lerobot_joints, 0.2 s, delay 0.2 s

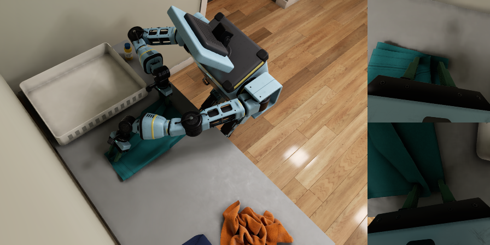R joints 95 51 -84 140 71 -86 83, 322 -162 29, 0 11 -99, 8 -99 -11, 46. L joints 107 -10 -93 34 -126 63 -121, 734 -9 31, 55 10 -83, 8 -99 -7, 46. Torso joints 388. Base. Camera 876 661 1367, -35 -40 -84, -81 58 6
{"right_j1.pos": 95.0, "right_j2.pos": 51.0, "right_j3.pos": -84.4, "right_j4.pos": 140.1, "right_j5.pos": 71.3, "right_j6.pos": -86.5, "right_j7.pos": 83.3, "right_grip.pos": 42, "left_j1.pos": 107.4, "left_j2.pos": -10.5, "left_j3.pos": -93.1, "left_j4.pos": 33.6, "left_j5.pos": -126.5, "left_j6.pos": 63.1, "left_j7.pos": -121.5, "left_grip.pos": 41, "t1.pos": 388.1, "forward.pos": 0.0, "left.pos": 0.0, "turn_left.pos": 0.0}

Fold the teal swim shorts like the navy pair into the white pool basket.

{"right_j1.pos": 97.7, "right_j2.pos": 49.1, "right_j3.pos": -86.6, "right_j4.pos": 140.1, "right_j5.pos": 71.3, "right_j6.pos": -96.2, "right_j7.pos": 85.6, "right_grip.pos": 46, "left_j1.pos": 106.7, "left_j2.pos": -10.7, "left_j3.pos": -89.8, "left_j4.pos": 33.4, "left_j5.pos": -124.6, "left_j6.pos": 57.6, "left_j7.pos": -119.2, "left_grip.pos": 45, "t1.pos": 388.1, "forward.pos": 0.0, "left.pos": 0.1, "turn_left.pos": 0.0}
